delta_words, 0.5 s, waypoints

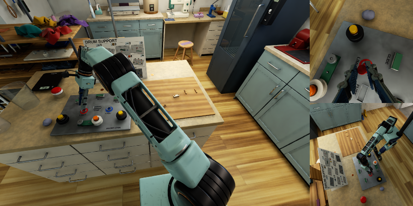R -414 530 471, -35 89 -31, -66 1 75, 23. Base. Camera 612, 0 74 67, 100 0 0

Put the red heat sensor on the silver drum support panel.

R left 15 down 11 near 1 ccw 1 close 6
